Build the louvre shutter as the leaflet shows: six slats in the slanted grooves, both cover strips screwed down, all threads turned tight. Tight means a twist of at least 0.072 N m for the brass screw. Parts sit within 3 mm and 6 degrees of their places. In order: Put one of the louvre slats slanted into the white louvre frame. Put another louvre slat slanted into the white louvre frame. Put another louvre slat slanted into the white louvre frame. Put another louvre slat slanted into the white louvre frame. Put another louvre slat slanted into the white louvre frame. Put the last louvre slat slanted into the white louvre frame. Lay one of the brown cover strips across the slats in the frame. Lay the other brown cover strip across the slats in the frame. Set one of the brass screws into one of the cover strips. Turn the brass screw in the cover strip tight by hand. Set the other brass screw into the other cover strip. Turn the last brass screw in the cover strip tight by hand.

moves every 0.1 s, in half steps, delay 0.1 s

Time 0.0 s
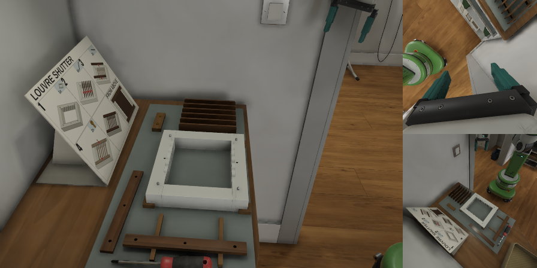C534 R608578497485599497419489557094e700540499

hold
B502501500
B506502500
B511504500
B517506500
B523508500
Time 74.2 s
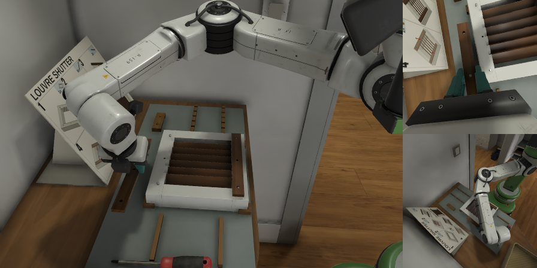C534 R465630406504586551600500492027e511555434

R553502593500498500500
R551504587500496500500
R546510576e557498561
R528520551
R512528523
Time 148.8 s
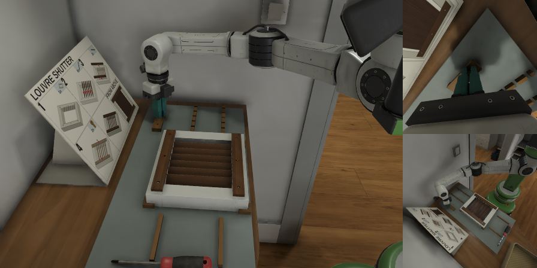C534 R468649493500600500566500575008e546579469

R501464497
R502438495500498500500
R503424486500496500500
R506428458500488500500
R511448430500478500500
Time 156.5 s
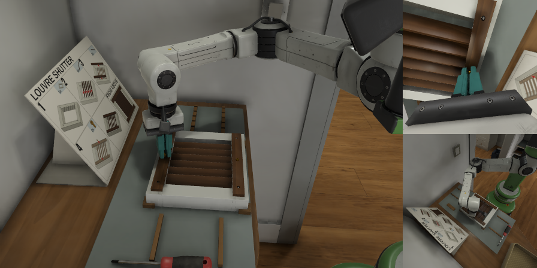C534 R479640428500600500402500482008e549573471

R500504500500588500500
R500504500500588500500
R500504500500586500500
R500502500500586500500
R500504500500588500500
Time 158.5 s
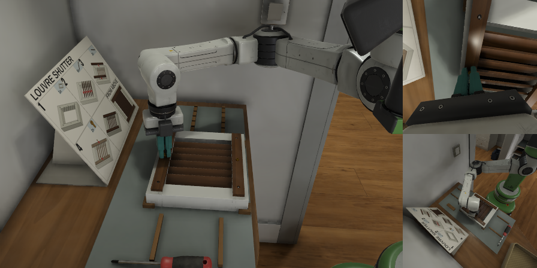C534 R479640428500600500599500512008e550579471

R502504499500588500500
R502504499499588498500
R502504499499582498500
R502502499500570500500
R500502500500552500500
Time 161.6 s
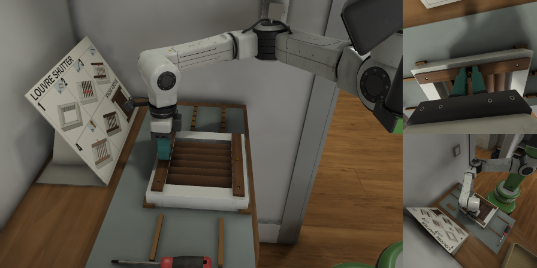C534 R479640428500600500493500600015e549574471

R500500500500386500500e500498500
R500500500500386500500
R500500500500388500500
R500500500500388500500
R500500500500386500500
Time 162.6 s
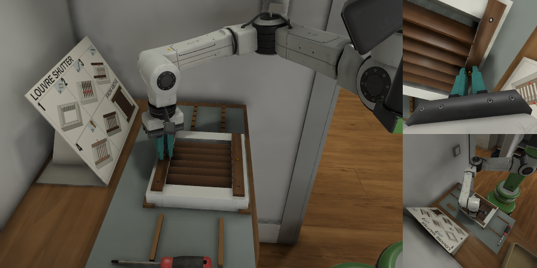C534 R479640428500600500422500438015e548570471

R500500500500388500500
R502500499500388500500
R502500499500412500500
R500500500500444500500
R500500500500472500500
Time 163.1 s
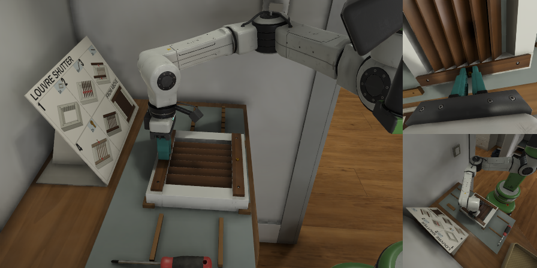C534 R479640428500600500501500400015e548568471

hold
hold
R500500500500500500485
hold
hold
hold
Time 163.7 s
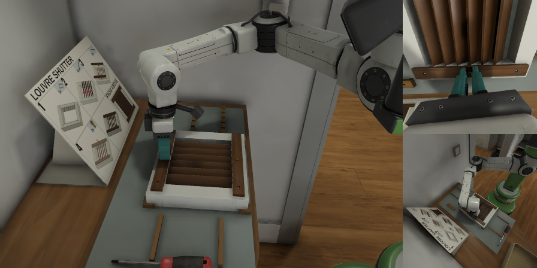C534 R479640428500600500509500400013e548568471

hold
hold
hold
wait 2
R500500500500524500500
R500500500500550500500
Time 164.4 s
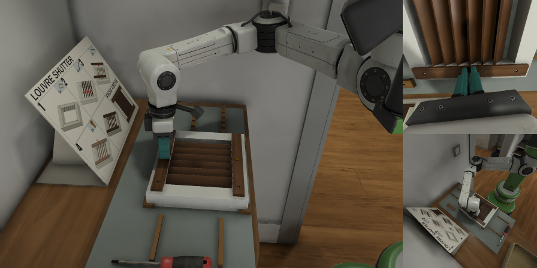C534 R479640428500600500509500400008e548568471

R500500500500578500500e503510501
R500500500500600500500
R500500500500612500500
R500500500500614500500
R500500500500614500500
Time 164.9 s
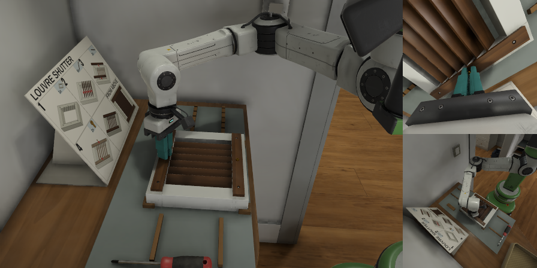C534 R479640428500600500432500427008e548570471

R500500500500614500500
R500500500500614500500e505512502
R500500500500614500500
R500500500500614500500
R500500500500614500500
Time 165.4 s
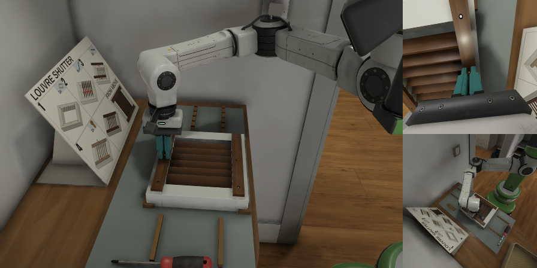C534 R479640428500600500402500522008e549572471

R500500500500614500500
R500500500500614500500
R500500500500614500500e502514499
R500500500500614500500
R500500500500614500500
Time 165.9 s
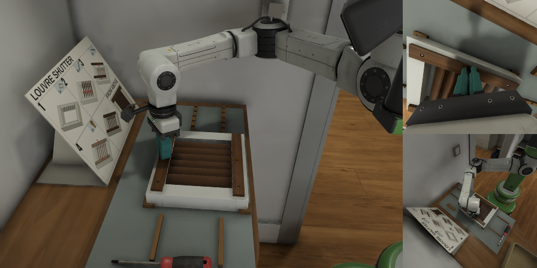C534 R479640428500600500470500595008e549574471

R500500500500614500500
R500500500500616500500
R500500500500616500500
R500500500500614500500e502514499
R500500500500614500500
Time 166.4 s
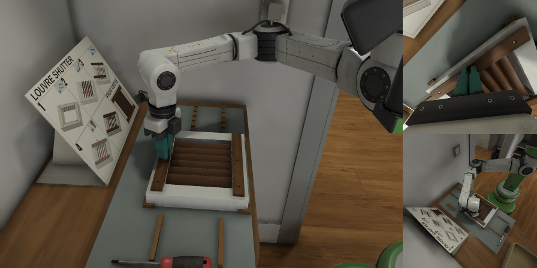C534 R479640428500600500560500580008e549575471

R500500500500614500500
R500500500500614500500
R500500500500614500500e501518497
R500500500500610500500
R500500500500590500500
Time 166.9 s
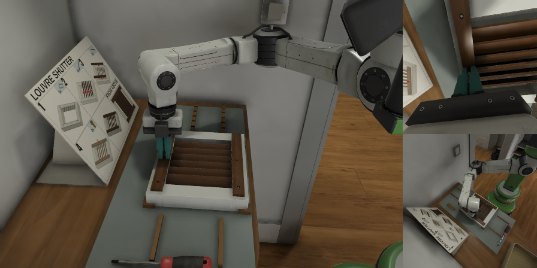C534 R479640428500600500598500479008e550580470

R500500500500564500500
R500500500500536500500
hold
hold
hold
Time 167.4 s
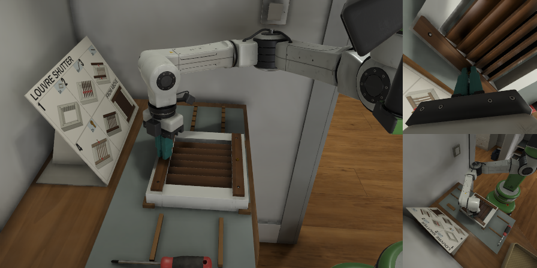C534 R479640428500600500582500442008e550581470

R500500500500500500510
R500500500500500500507
hold
hold
R500500500500486500500
R502500499500464500500
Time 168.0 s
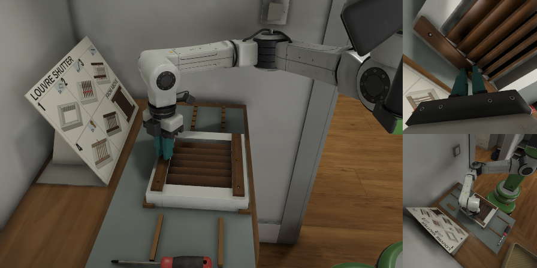C534 R479640428500600500584500445015e550581470

R500500500500436500500
R500500500500408500500
R500500500500392500500
R501500497500386500500
R501500497500386500500e501492502
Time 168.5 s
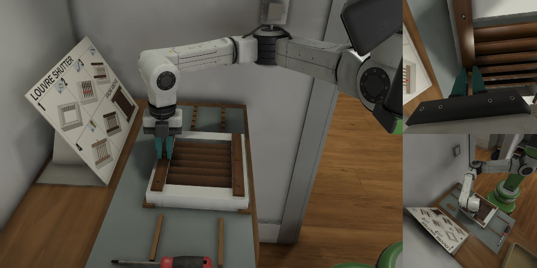C534 R479640428500600500597500524015e549577471

R500500500500386500500
R500500500500386500500
R500500500500386500500
R500500500500386500500
R501500502500386500500
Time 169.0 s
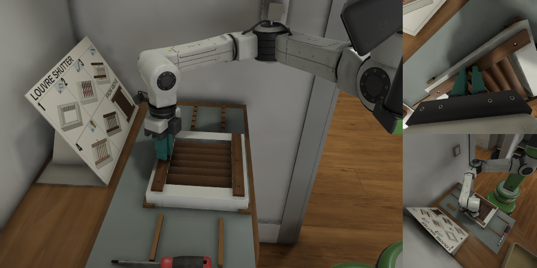C534 R479640428500600500529500596015e549574471

R500500500500386500500
R500500500500386500500e500498500
R500500500500386500500
R500500500500386500500
R502500499500386500500
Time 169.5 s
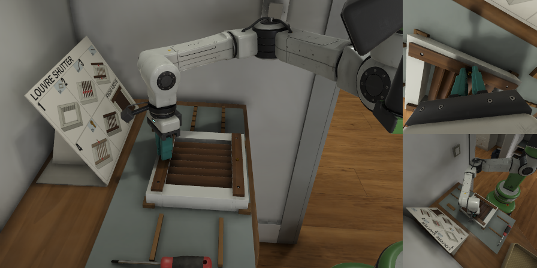C534 R479640428500600500432500573015e549572471

R502500499500386500500
R500500500500386500500
R500500500500386500500
R500500500500386500500e500500500
R501500502500386500500
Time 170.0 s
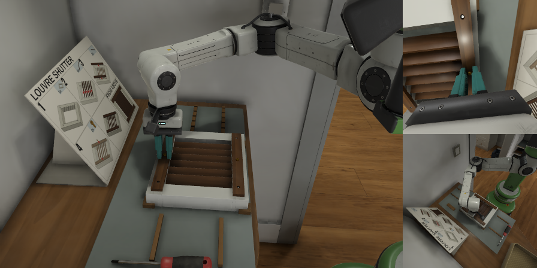C534 R479640428500600500401500488015e548570471

R500500500500386500500
R500500500500386500500
R500500500500386500500
R500500500500386500500
R500500500500396500500
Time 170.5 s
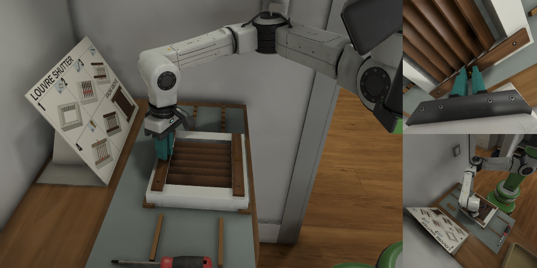C534 R479640428500600500460500408015e548569471

R500500500500418500500
R500500500500448500500e503506501
R500500500500476500500
hold
hold
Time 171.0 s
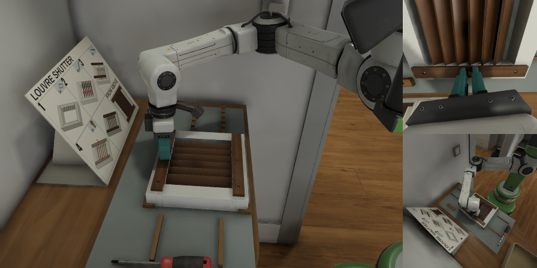C534 R479640428500600500512500401015e548569471

R500500500500502500485
hold
hold
hold
hold
hold
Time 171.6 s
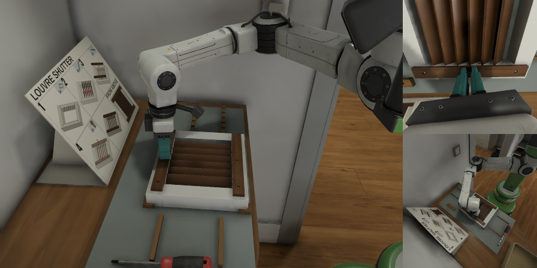C534 R479640428500600500511500401008e548569471

hold
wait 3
R500500500500522500500
R500500500500548500500
R500500500500578500500
R500500500500600500500
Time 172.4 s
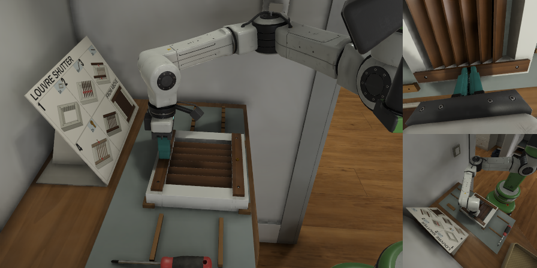C534 R479640428500600500487500401008e548569471

R500500500500612500500
R500500500500614500500
R500500500500614500500
R500500500500614500500e503510501
R500500500500614500500
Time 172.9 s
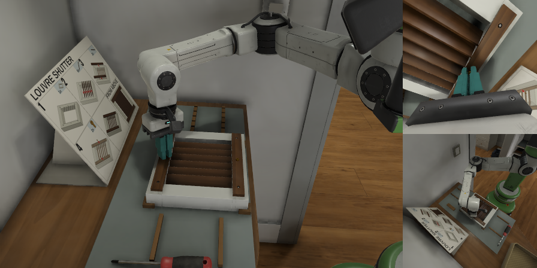C534 R479640428500600500409500459008e548570471

R500500500500614500500
R500500500500614500500
R500500500500614500500
R500500500500614500500e505512502
R500500500500614500500
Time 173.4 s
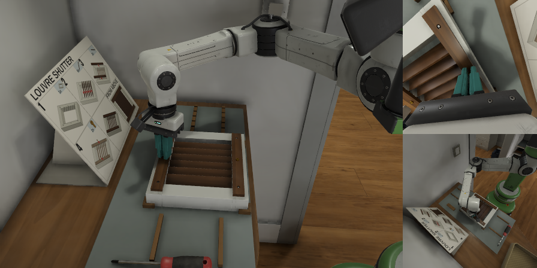C534 R479640428500600500413500549008e548571471

R500500500500614500500
R500500500500614500500
R500500500500614500500
R502500499500614500500e502514499
R502500499500614500500
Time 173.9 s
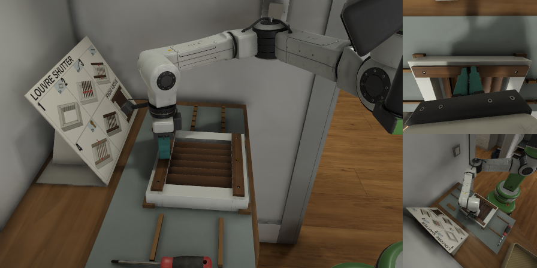C534 R479640428500600500498500600008e549573471

R502500499500614500500
R502500499500614500500
R502500499500614500500
R502500499500614500500e501518497
R502500499500616500500
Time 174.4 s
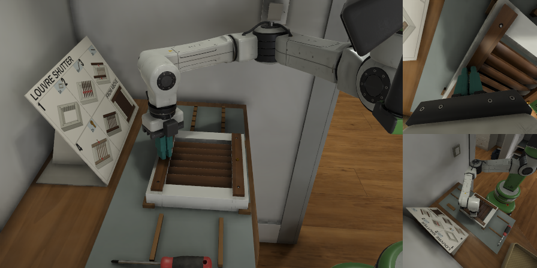C534 R479640428500600500585500552008e549576471

R500500500500616500500
R500500500500610500500
R500500500500590500500
R500500500500566500500
R500500500500536500500
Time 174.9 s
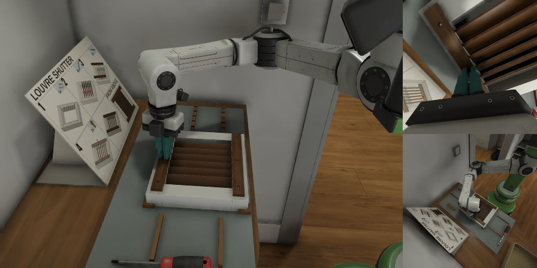C534 R479640428500600500588500453008e550580470

hold
hold
R500500500500500500510
R500500500500500500507
hold
hold
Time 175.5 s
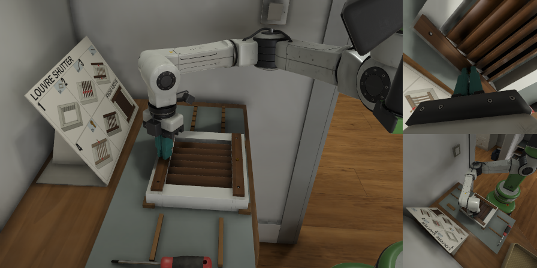C534 R479640428500600500583500444009e550580470

hold
hold
R500500500500496500500
R502500499500476500500
R502500499500452500500
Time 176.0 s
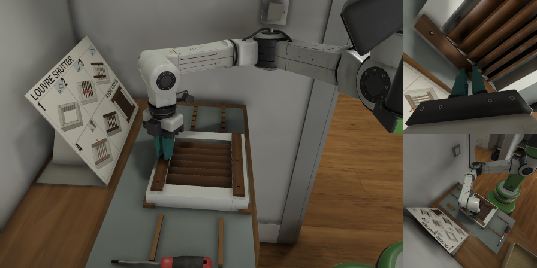C534 R479640428500600500587500450015e550580470

R500500500500424500500
R500500500500400500500
R500500500500388500500
R500500500500386500500e498490501
R500500500500386500500
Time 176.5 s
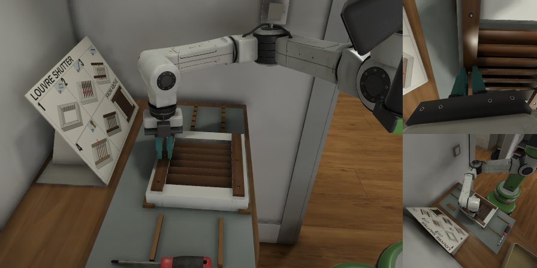C534 R479640428500600500597500525015e549577471

R502500499500386500500
R501500497500386500500
R500500500500386500500
R500500500500386500500e497496499
R500500500500386500500
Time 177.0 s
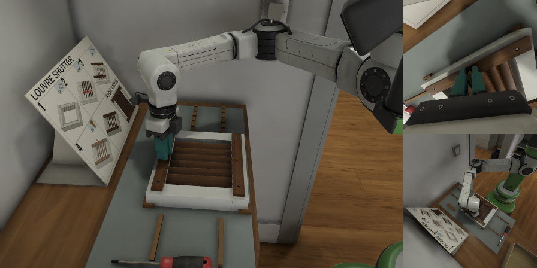C534 R479640428500600500517500598015e549574471

R500500500500386500500
R500500500500386500500
R500500500500386500500
R502500499500386500500
R500500500500386500500
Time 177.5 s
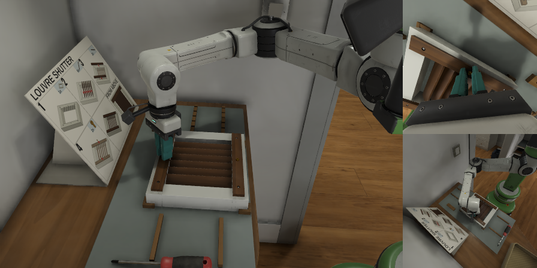C534 R479640428500600500431500572015e549572471

R500500500500384500500e500500500
R500500500500386500500
R502500499500386500500
R500500500500386500500
R500500500500386500500
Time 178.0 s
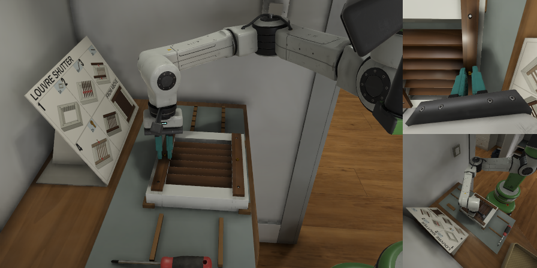C534 R479640427500600500406500467015e548570471

R501500502500386500500
R501500502500386500500
R500500500500386500500
R499500498500390500500
R500500500500408500500e503504501
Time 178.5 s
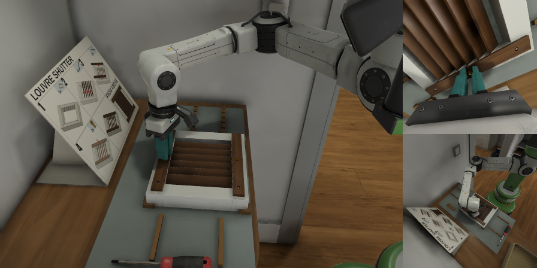C534 R479640428500600500480500402015e548568471

R500500500500434500500
R500500500500466500500
R500500500500488500500
hold
R500500500500500500485
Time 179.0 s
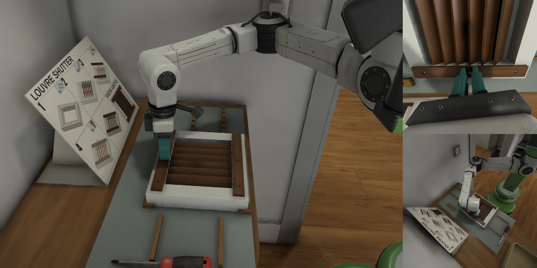C534 R479640428500600500511500401015e548569471

hold
hold
hold
hold
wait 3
R500500500500522500500
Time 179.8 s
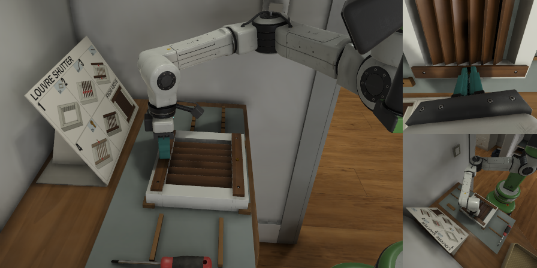C534 R479640428500600500511500401008e548569471

R500500500500550500500
R500500500500578500500
R500500500500600500500
R500500500500612500500
R500500500500614500500
